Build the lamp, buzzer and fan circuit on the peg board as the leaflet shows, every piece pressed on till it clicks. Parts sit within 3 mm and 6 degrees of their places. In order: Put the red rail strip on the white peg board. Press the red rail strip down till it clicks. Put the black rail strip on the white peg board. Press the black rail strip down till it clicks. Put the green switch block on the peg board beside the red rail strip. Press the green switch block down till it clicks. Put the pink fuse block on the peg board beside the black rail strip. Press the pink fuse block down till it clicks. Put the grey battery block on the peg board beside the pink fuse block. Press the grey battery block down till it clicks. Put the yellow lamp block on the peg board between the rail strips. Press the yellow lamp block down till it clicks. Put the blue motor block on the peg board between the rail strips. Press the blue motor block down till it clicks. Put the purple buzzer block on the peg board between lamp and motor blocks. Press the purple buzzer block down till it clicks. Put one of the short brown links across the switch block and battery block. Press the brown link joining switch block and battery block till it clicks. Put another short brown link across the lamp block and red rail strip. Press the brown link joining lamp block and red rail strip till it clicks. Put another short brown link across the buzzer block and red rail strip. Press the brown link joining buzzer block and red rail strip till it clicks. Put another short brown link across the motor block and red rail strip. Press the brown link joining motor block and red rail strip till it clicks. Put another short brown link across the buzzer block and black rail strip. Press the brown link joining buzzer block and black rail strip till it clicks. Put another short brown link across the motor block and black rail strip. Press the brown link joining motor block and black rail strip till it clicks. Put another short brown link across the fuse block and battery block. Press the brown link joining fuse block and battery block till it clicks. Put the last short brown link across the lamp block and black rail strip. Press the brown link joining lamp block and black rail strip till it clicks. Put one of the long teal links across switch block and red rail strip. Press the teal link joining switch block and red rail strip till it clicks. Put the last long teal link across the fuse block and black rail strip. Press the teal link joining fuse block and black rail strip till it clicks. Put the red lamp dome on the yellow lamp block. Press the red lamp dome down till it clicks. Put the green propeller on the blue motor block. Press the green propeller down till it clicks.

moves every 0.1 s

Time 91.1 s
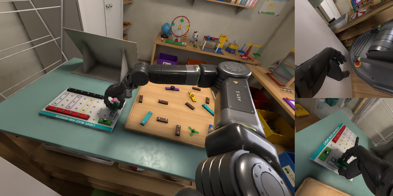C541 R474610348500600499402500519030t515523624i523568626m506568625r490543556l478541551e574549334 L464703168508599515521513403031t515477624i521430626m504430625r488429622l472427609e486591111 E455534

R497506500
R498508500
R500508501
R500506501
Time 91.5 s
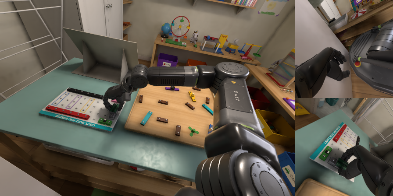C541 R473613348500600500402500519030t515523624i523568626m506568625r490543556l478541551e573550335 L464703168508599515521513403031t515477624i521430626m504430625r488429622l472427609e486591111 E455534

R499504500
R499504500
R499504500
R499504500
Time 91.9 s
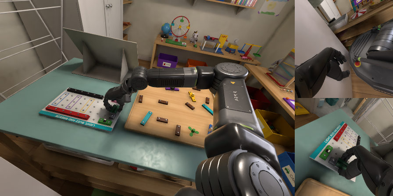C541 R473615348500600500402500519030t515522624i523568626m506568625r490543556l478541551e573550335 L464703168508599515521513403031t515477624i521430626m504430625r488429622l472427609e486591111 E455534

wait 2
R499504501t504539485i498481493m500483493r500500501
R499505501t506548477i497475491m499478490
R499505500t506549476i497475490m499478490
R499506500t507550475i497475490m499477490
R499509501r500500499
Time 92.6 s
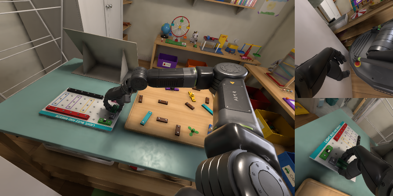C541 R473615348499600501402499519029t515523624i524567625m506567625r490543556l478541551e572550335 L464704168508598515521513403031t515477624i521430626m504430625r488429622l472427609e486592111 E455534

R499511500
R499513500i496475490m498476489
R500514500
hold
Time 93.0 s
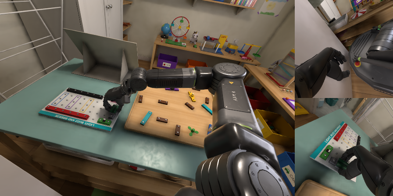C541 R472616349499600501402499519029t514522624i524566625m503566625r490543556l478541551e571551336 L464704168508598515521513403031t515477624i521430626m504430625r488429622l472427609e486592112 E455534

hold
R502513501
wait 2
R502506501t503528491i498487496m502488495
R502501501t500500501i500499500m500499500
R502500501499500499500t500499500i500501500m499500500
